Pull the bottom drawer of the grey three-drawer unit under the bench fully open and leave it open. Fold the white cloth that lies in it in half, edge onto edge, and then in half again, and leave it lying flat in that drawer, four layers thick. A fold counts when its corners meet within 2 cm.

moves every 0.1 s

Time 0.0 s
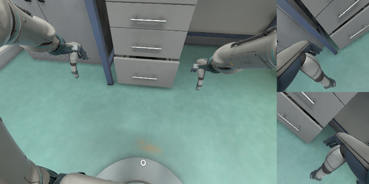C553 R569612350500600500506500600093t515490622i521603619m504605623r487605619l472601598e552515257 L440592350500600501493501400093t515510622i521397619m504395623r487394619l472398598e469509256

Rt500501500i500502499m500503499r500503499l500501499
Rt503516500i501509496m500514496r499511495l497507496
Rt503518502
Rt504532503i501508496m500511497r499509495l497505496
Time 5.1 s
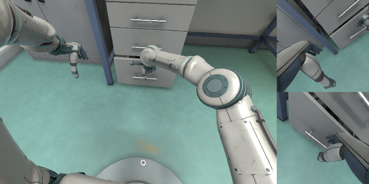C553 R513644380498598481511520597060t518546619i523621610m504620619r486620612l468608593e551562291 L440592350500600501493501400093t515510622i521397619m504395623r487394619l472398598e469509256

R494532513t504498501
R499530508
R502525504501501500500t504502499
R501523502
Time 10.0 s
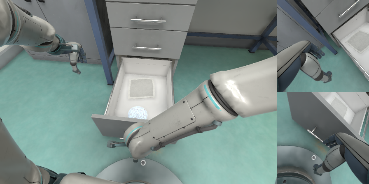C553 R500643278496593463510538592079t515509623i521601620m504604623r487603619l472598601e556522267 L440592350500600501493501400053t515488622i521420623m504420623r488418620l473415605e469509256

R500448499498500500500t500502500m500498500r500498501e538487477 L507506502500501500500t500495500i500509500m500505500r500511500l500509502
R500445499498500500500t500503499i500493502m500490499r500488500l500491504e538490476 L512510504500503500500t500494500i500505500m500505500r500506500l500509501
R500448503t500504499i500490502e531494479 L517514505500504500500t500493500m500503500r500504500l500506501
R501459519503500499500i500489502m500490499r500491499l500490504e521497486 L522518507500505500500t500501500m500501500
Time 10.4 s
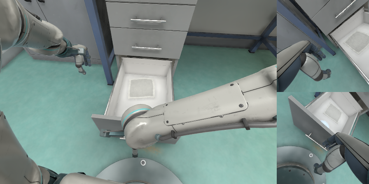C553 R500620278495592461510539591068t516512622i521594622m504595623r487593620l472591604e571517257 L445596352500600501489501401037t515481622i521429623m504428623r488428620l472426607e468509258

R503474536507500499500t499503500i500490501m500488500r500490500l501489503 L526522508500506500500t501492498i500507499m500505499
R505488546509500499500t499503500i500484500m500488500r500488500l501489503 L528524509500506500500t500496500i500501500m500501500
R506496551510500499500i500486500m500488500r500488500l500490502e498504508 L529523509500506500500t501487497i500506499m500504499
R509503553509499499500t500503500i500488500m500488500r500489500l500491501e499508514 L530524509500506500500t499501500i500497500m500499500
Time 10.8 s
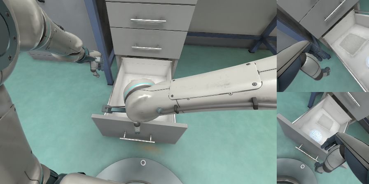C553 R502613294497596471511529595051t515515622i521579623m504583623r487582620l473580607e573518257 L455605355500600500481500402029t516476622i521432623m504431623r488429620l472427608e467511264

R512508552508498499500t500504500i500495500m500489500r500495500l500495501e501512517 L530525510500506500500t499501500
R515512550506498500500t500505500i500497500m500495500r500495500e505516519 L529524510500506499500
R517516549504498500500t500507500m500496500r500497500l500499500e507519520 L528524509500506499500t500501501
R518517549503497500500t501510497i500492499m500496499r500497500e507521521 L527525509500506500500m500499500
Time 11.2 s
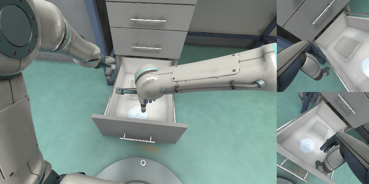C553 R508618319498598481508519598036t515521622i521571623m504572623r487573620l472573608e575525265 L470617360500600500471500404030t515475622i521430623m504430623r488429620l472427608e465514272

R518518549502497500500t503525491i500484497m500490498e508523521 L526527509500505500500
R519518549502497500500t500506499i500498500m500498500e507525520 L522528509500504500500
R519517549503497500500t501511497i500497499m500497499e506526519 L519529509
R518517549503497500500t498487505i500510502m500505501e504527519 L517531509500501500500
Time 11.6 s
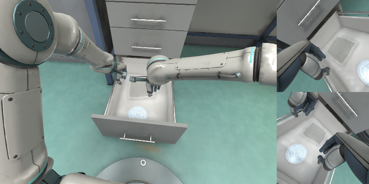C553 R516626340500599483504517598014t516536619i521563622m504566622r487571620l472573608e577535274 L480629364500600500466500406031t515475622i521430623m504429623r488429620l472427608e461520283

R518519547503497500500e502528518 L515532509500501500500
R517526542504496501500 L514532508
R515532533505495501500 L512530507
R513538523506495500500 L509530506
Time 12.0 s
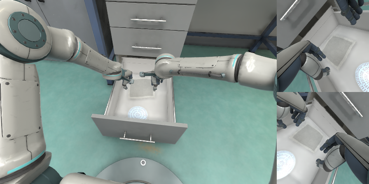C553 R524636358500599487497513599030t515525622i521570623m504570623r487571620l472573608e578547282 L486643368499600500465499406031t515475622i521430623m504429623r488429620l472427608e447532296

R510542514507494500500e502524510 L507530503
R508543508508494501500e505525508 L506528501
R507540505507495501500 L504524500
R504530503505496501500 L502517500
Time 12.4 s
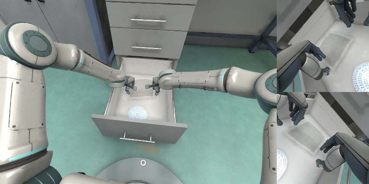C553 R528654363501600497489503599030t515525622i521570623m504570623r487571620l472573608e579558285 L488656369499600500465500406031t515475622i521430623m504429623r488429620l472427608e441544303

R502518501503498501500 L502509499500500499500
hold
R501502500 L500501500
R500500500
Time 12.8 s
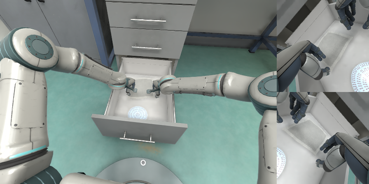C553 R528659363500600500487500599030t515525622i521570623m504570623r487571620l472573608e579560286 L489658369500600500465500406031t515475622i521430623m504429623r488429620l472427608e440547304

hold
R499501501 L500501500
R499504504500499500500 L500504502500499500500
R498509509500497500500 L499510504500497500500
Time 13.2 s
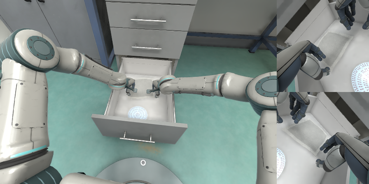C553 R528660365500600500486500599030t515525622i521570623m504570623r487571620l472573608e579561286 L489659370500600500466500406031t515475622i521430623m504429623r488429620l472427608e440547305

R497516516500496500500 L498518507500495500500
R496522521500496500500 L497524509500493500500
R496525523501495500500 L498526510500493500500
R497524521501495500500 L498524509500494500500
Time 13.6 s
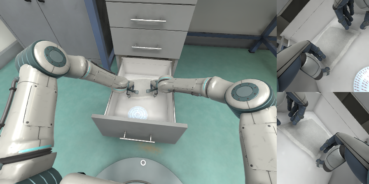C553 R526670374500600500479500598030t515525622i521570623m504570623r487571620l472573608e573571290 L487670374500600500476500403031t515475622i521430623m504429623r488429620l472427608e442556308

R498521515 L499520506500496500500
R499517508500499500500 L500515502
R499513504 L500511501
R500510501 L499508501
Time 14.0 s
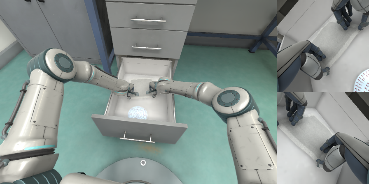C553 R526677377500600499477501597030t515525622i521570623m504570623r487571620l472573608e569580291 L487676375500600499478500402031t515475622i521430623m504430622r488429620l472427608e443562310

R500505500 L500504500
hold
Li500499501m500499501
L499503499500500500500i500498501
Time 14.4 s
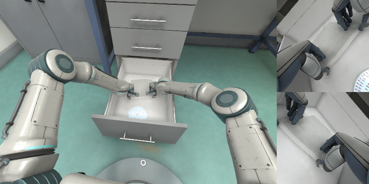C553 R526678377500600500477500597030t515525622i521570623m504570623r487571620l472573608e568581291 L487676375500600500478500402030t515475622i521431623m504430622r488429620l472427608e443563310

hold
Rt501499500m500501501 Lm500498501
Li500498500
R500503500
R500505500i500501499 Lt500501500
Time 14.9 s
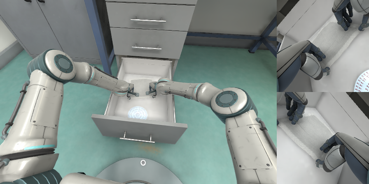C553 R526678377500600500477500597031t515524622i521570623m504570623r487571620l472573608e568581291 L487676375500600501478501402030t515475622i521430623m504430623r488429620l472427608e443563310

Li500498500m499497502
Rm500502500 L500503499
Lm499497501
Rt500502499i500504500m500500501r500496500l500496500
Rt501507499i500501501m500498500 Lt500495500i500505500m500505500r500506500l500505500
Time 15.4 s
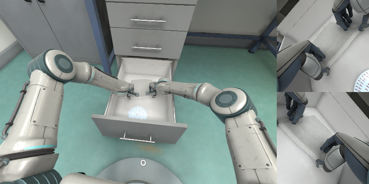C553 R526678377500600500477500597032t515524622i521571622m504570623r487570620l472572608e568581292 L487676375500600501478501402032t515476622i521429623m504430623r488429620l472427608e443563310

Rt501513497i500497500m500496499 Li500506500
Rt501513497i500495500 Lt500495500i500507500m500505500r500506500
R501503499t501510497i500494499m500496499r500498500l500498500 Lt500495500i500507499m500506500r500506500l500504500
Rm500496500r500497500l500497500 Lt500496500i500507499m500505500r500506500l500505500
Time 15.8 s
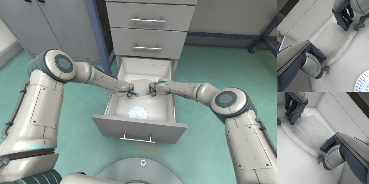C553 R526678377500600500477500597015t516538619i521568622m504566622r488567620l472569608e568581291 L487676375500600501478501402020t515470622i521436623m504436623r488436620l472432608e443563310

Rt500503499i500496499 Lt500496500m500505500r500506500l500505500
Rt500502500m500497500r500498500 Lt500496500m500505500r500506500l500506500
R501503499500500500500i500498500r500498500l500498500 Lt500495500i500504499m500505500r500506500l500506500
Rt500502500i500498500m500498500 Li500505499m500505500r500506499l500506499
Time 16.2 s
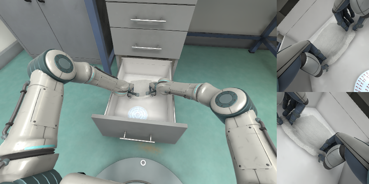C553 R526678377500600500477500597009t517540618i521565622m504563622r488564620l472566608e568581291 L487676375500600501478501402009t515465622i521442622m504442623r488444620l472440608e443563310

R501502500 Lt500495500m500505500r500506499l500506499
Rt500503500i500497500m500498500r500498500l500498500 Lt500495500m500505500r500506500
Rm500498500 Lt500494500i500504499m500505500l500501500
Rt500503499m500498500r500498500 Lt500493500m500501500
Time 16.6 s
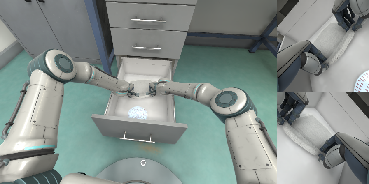C553 R526678377500600500477500597006t517542619i521563622m504561622r488561620l472563608e568581291 L488676375500600501478501402003t515463623i521445621m504446624r487451620l472445607e443563310

Rt500503499i499497500m500497500r500498500l501498500 Lt500496499i500505499m500500499l500501500
Rt500503499r500498500 Lt500497498
Rt500503499i500496499m500497499r500498500l500498500 Li500502499l500497500
Rt500504499i500496499m500497500r500498500l500498500 Lt500490496i499502499m500503499l500499500
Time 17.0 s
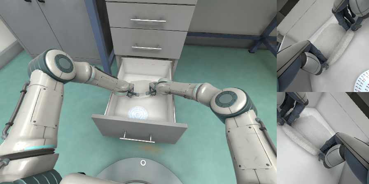C553 R526678377500600500477500597003t517543618i521562622m504560622r488559620l473561608e568581291 L488676375500600500478501402003t515463623i521446621m504445623r488452620l473445607e443563310

Rl500498500 Lt501484495i499505499m500505499
Lt502481493i499507498m500506498l500497501
Ri500496499m500497499r500499500
Rt499504498l500499500 Lt502482493l500498500
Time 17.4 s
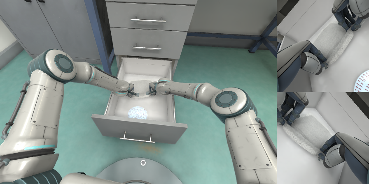C553 R526678377500600500477500597002t517543619i521562622m504559622r488558620l473559608e568581291 L488676375500600501478501402000t515461623i521445621m504446623r488452620l473441608e443563310

Ll500501500
Ll500501500
Ll500499500
Ll500501500
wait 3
Ll500501500
hold
hold
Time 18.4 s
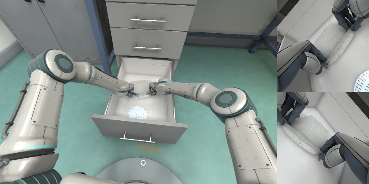C553 R526678377500600500477500597002t517543618i521561622m504558622r488557620l472559608e568581291 L488676375500600501478501402000t515461623i521445621m504446623r488452620l473443607e443563310

R501496499 L498498499e496498499
R501488499e507492499 L498490498
R502474496 L500477497
R502463491500501500500 L501466495500501501500
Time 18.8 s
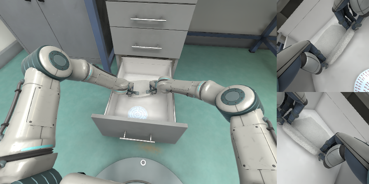C553 R526674376500600500477500597002t517543618i521561622m504558622r488557620l472559608e571576291 L487672374500600500478500402000t515460623i521445621m504446623r488452620l473444607e442558309

R504459483500503500500e517460492 L502460489500503500500
R505461474499504499500e521459487 L504459482500504500500
R505460470499504499500 L505459479500504500500
R505460470500504500500 L505459478499504501500
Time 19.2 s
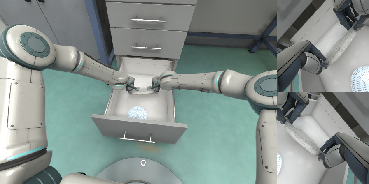C553 R528655366500600500482500598002t517543618i521561622m504558622r488557620l472559608e579558286 L489653367500600501473501404000t515460623i521445621m504446623r488452620l473444607e440543302

R505463471500503500500 L505462480499504501500e501465477
R505465473499503500500 L504465482500504500500e500470478
R504474480499503500500 L503475486e501478482
R502485487499502500500 L502485491499501500500e503486488
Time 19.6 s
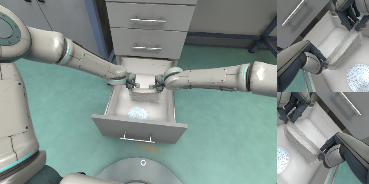C553 R530640355500600501487499599002t517543618i521561622m504558622r488557620l472559608e585545278 L491638360500600501468501405000t515460623i521445621m504446623r488452620l473444607e440530293

R501494494 L501494496e502493495
hold
hold
hold
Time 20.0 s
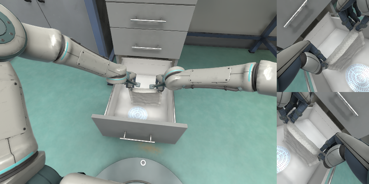C553 R530639354500600500488500599002t517543618i521561622m504558622r488557620l472559608e585544276 L492637358500600500468500405000t515460623i521445621m504446623r488452620l473444607e440528292

hold
hold
hold
hold
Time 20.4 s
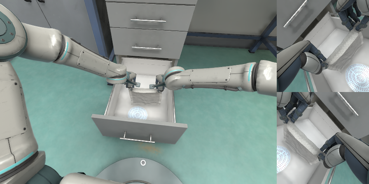C553 R530639354500600500488500599002t517543618i521561622m504558622r488557620l472559608e585544277 L492637358500600500468500405000t515460623i521445621m504446623r488452620l473444607e440528292

hold
hold
R501504504 L500504504
R501509510 L501509510
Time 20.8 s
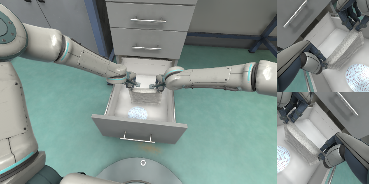C553 R530639354500600500488500599002t517543618i521561622m504558622r488557620l472559608e585545277 L492637359500600500468500405000t515460623i521445621m504446623r488452620l473444607e441529292

R502515517 L502515517
R502519522 L502519522
R503523525e492524514 L503522525
R503523525 L503523525
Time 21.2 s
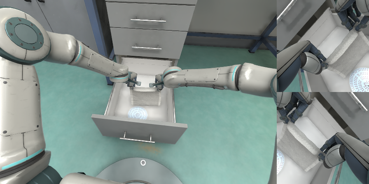C553 R531647363500600500487500599002t516543618i521561622m504558622r488557620l472559608e582552282 L493645368500600499468500405000t515460623i521445621m504446623r488452620l473444607e445536299

R503524524 L503525524
R502525522 L502525522
R502526521 L503525521
R502525520 L503525520
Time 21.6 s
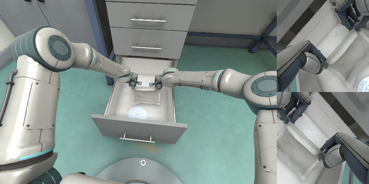C553 R532656372500600499488501599002t516543618i521561622m504558622r488557620l472559608e576563288 L493655377500600499468499405000t515460623i521445621m504446623r488452620l473444607e451547305

R502520515 L502520516501501500500
R501513511 L501513511
R500506506 L500505506
hold
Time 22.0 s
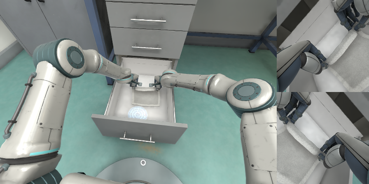C553 R532664378500600500487500599002t516543618i521561622m504558622r488557620l472559608e573570290 L494663382500600500467500406000t515460623i521445621m504446623r488452620l473444607e454554308

L500499501
hold
R500500499 L500501499
R500501496 L499502495
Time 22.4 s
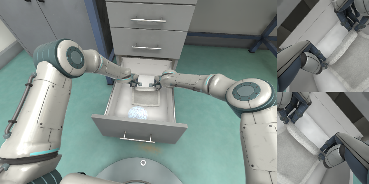C553 R532664378500600500488500599002t516543618i521561622m504558622r488557620l472559608e573570290 L494663383500600500467500406000t515460623i521445621m504446623r488452620l473444607e454554308

R499503491e505497498 L498503490
R498505484 L497505484
R498507479 L497507478
R498508477 L497508475
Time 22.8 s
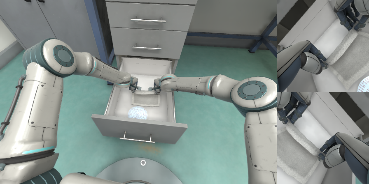C553 R532667371500600500487500599002t516543618i521561622m504558622r488557620l472559608e575568289 L493665376500600500467500405000t515460623i521445621m503446623r488452620l473444607e446555308

R497508478 L497507476
R497507478 L497506476
R498505480 L497505479499500500500
R498503484 L497503483
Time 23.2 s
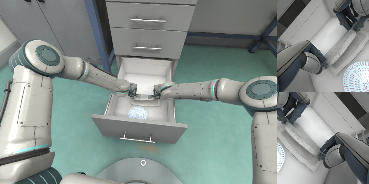C553 R530669363500600500488500599002t516543618i521561622m504558622r488557620l472559608e579566287 L492667367500600500467500405000t515460623i521445621m503446623r488452620l473444607e438555307

R499502488 L498502487
R500501493
hold
L500500500
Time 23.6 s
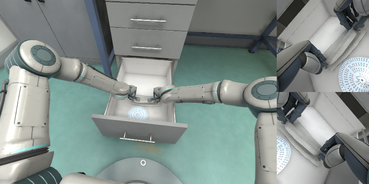C553 R530670359500600500487500599002t516543618i521561622m504558622r488557620l472559608e580566287 L492668363500600500467500405000t515460623i521445621m504446623r488452620l473444607e437555307

hold
Rt500504499 Lt501483493m501504498
Rt500499501i499500500m500501500r500504500l500504500 Lt501491495i500502499m501499499r499494501l499496500
Rt499489503i500506501m500508501r500508500l499510501 Lt500505498i500492501m500489500r499485501l499490501
Rt499482503i500509501m500513501r500512500l500512500 Lt500515499i500486502m500486500r500478500l500488501
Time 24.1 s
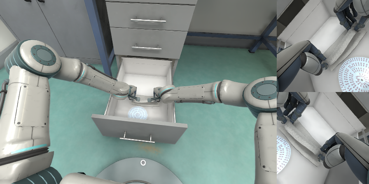C553 R530670359500600500487500599011t516537620i521565623m504563623r488563620l472565608e580566287 L492668362500600500467500405007t516462621i521441622m504440623r487442621l472437608e437555307

Rt499482502i500509500r500511500l500511500 Lt499517500i500484501m500487500
Rt499489501i500505500 Li500490501m500491500r501491499l501493500
Lt500505500i500496500r500496499l500494500
Rt500499500
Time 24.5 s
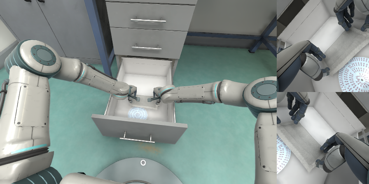C553 R530670359500600500487500599033t515523622i521572623m504571623r488572620l472573608e580566287 L492668362500600500467500405034t515477622i521428623m504429623r487429620l473428608e437555307

hold
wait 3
R500499500
R500494499 L501498501500504500500
R501487498 L502495503500508500500
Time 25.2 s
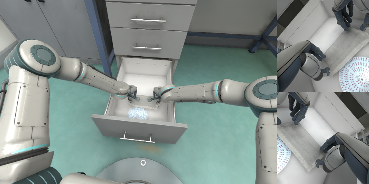C553 R530669358500600500487500599033t515524622i521572623m504571623r488572620l472574608e580565286 L492668363500600500465500406034t515477622i521428623m504428623r487428619l472427608e437555307

R501474496 L504491505500512500500
R502462495e508473489 L506489506500516500500
R502455494e509469486 L507489505500518500500
R502451492e508466483 L508491505500518500500
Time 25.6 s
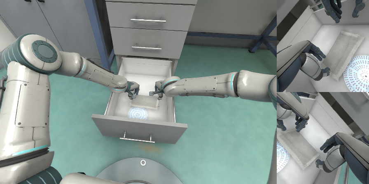C553 R531651356500600500488500599033t515524622i521572623m504571623r488572620l472574608e584554282 L495663365499600500442500418034t515477622i521428623m504428623r487428619l472427608e440551306

R506451490500499500500e511467479 L513494503500517499500
R513454486500498500500e517471474 L517498501500518499500
R525467480501495500500e529481468 L518501499500517500500
R536482475502493500500e539492463 L519502499500517500500
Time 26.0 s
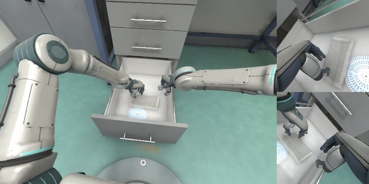C553 R539634349500600502483498598033t515524622i521572623m504571623r488572620l472574608e592542271 L502662365500600500423500436034t515477622i521428623m504428623r487428619l472427608e446550307

R542491471503492501500 L520502499500518500500
R541495471503492501500 L520502499500517499500
R539497473503492501500 L520502498500517499500
R535498477502493500500 L520503498500518500500
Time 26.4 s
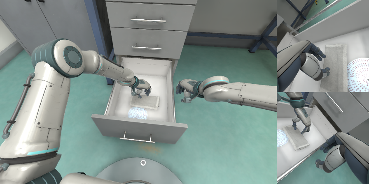C553 R554631338498600507472493596033t515524622i521572623m504571623r488572620l472574608e610543252 L509663365500600500410500456034t515477622i521428623m504428623r487428619l472427608e453554308

R526499483501495500500 L520502499500518500500
R515500489501497500500 L520502499500517499500
R507500495 L521502499500518499500
L521503499500518500500
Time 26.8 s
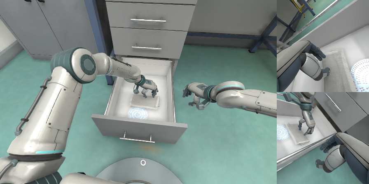C553 R562631333497600509467491594033t515524622i521572623m504571623r488572620l472574608e615546242 L519664364500600500401500486034t515477622i521428623m504428623r487428619l472427608e459560309

R501500501499500500500 L520502499500517500500
L519502498500516499500
R500500500 L515502499500513499500
L510501499500509500500
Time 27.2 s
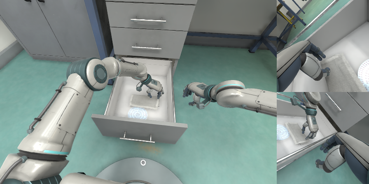C553 R562631333497600508467492594033t515524622i521572623m504571623r488572620l472574608e615545243 L527665364500600500400500508034t515477622i521428623m504428623r487428619l472427608e466568310

L505500499500505500500
hold
hold
L498502497503499500500t500499500i500502500m500501500r500503500l500502500
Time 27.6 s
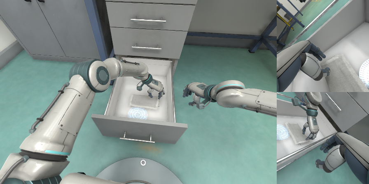C553 R562631333497600508467492594033t515524622i521572623m504571623r488572620l472574608e615545243 L527665364500600501401500511034t515477622i521428623m504428623r487428619l472427608e467570310

L496503494506500499500t500494499i500504500m500502500e496485499
L493505489510501498500t500499500i500501500m500501500e487480499
L489507484513501498500t500495499i500503499m500502499
L488508481515501498500t500500501i500499500m500501500
